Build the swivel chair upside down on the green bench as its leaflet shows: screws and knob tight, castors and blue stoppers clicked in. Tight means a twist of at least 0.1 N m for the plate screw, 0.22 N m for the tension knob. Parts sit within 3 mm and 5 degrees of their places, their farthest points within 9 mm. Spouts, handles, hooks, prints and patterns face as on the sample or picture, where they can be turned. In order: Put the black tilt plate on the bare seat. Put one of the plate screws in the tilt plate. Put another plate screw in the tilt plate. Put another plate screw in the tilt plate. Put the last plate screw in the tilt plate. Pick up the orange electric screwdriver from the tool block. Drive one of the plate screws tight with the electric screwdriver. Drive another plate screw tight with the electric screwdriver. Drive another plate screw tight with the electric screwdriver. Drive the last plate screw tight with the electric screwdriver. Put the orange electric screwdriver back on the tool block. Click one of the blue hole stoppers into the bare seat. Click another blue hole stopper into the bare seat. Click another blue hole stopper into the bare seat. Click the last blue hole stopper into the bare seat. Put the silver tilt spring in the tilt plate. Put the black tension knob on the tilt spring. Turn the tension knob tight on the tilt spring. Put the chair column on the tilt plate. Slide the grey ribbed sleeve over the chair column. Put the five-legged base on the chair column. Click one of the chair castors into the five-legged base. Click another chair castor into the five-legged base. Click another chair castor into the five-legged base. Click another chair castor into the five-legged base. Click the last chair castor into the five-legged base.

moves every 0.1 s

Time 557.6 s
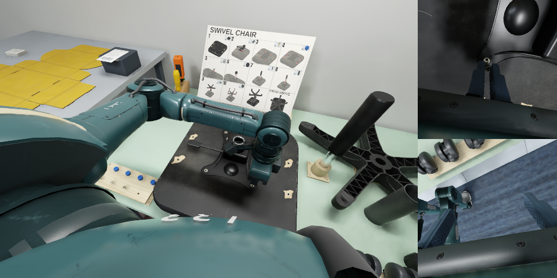C548 R621587226499600499585500447110e608536152 L535618316500600500534500594009e463563339 E532548

L500497500
hold
hold
L500506500
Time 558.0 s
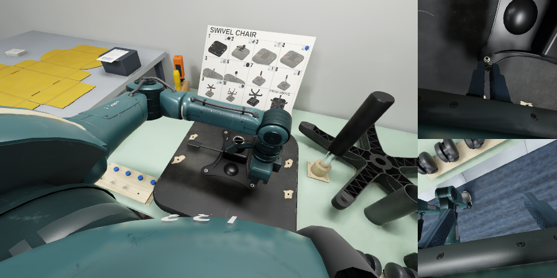C548 R621587226499600499585500448110e608536152 L535618316500600500534500594009e463562339 E532548

L501512500
L501512500
L500509500
L500507500
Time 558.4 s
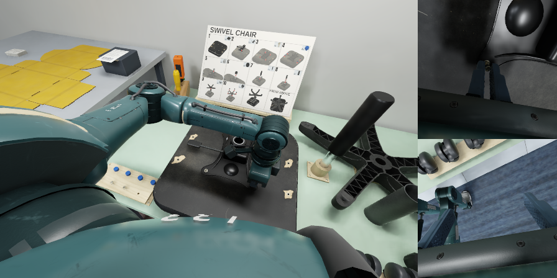C548 R621587226499600499585500448110e608536152 L535622316500600500534500594009e464565338 E532548

L500507500
hold
hold
hold
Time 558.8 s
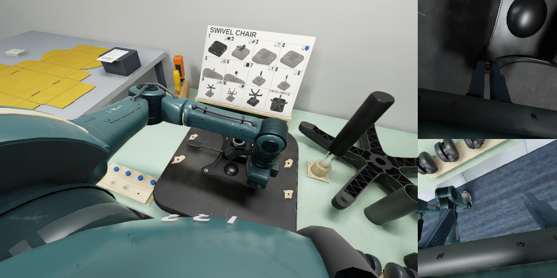C548 R621587226499600499585500448110e608536152 L535624316500600500534500594009e464565338 E532548

L500500500500500500512
hold
hold
hold
